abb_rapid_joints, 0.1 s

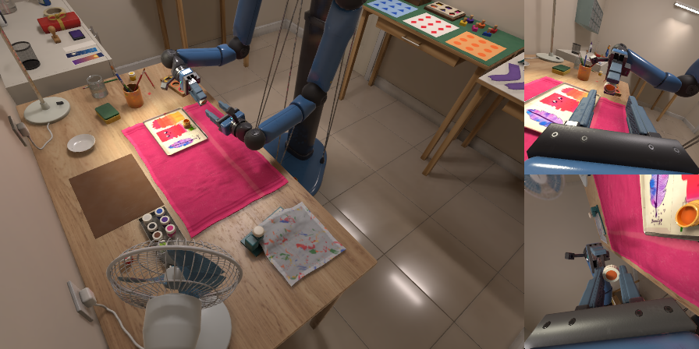R joints 10 8 94 73 -101 -167, 487 -78 892, 4 95 -32, -9 -32 -94, 29. L joints 2 8 82 89 -91 98, 486 4 892, 0 -100 -2, -99 0 15, 53. Torso joints 624. Base. Camera 1043 797 1656, -47 -44 -76, -73 69 5
T_ROB_R: MoveAbsJ [10.4,7.9,94.2,72.9,-101.4,-166.7], vmax, fine, tool0;
T_ROB_R: g_MoveTo 28.8;
T_ROB_L: MoveAbsJ [1.5,8.2,81.8,88.8,-91.5,98.4], vmax, fine, tool0;
T_ROB_L: g_MoveTo 53.5;
Set_torso [624.3];
Set_base [0.0,0.0,0.0];

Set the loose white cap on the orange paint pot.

T_ROB_R: MoveAbsJ [9.5,8.8,97.9,64.8,-102.4,-166.7], vmax, fine, tool0;
T_ROB_R: g_MoveTo 24.0;
T_ROB_L: MoveAbsJ [1.8,9.7,79.3,88.4,-91.8,96.4], vmax, fine, tool0;
